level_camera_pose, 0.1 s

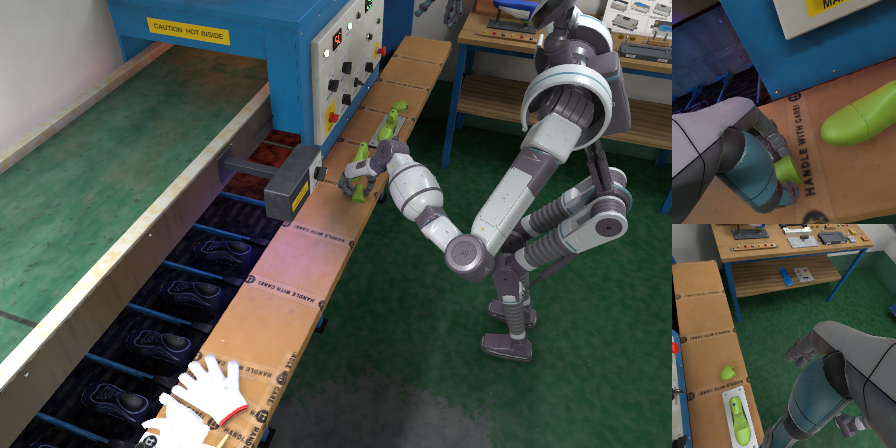R 343 783 1944, -44 90 2, 82 39 42, 119, tips 21 -14 152, 30 130 154, 6 130 155. L 74 1249 1551, 3 98 17, 98 0 -18, 35, tips 21 -28 153, 30 -83 155, 6 -85 155. Base. Camera 1274, 0 67 74, 100 0 0
R586696736456590502582539542119t500500500i500500500m500500500 L518812638503598517598500482035t500500500i500500500m500500500 B500500500

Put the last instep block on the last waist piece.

L518811638503598517598500482019t501487498i500506498m500504498
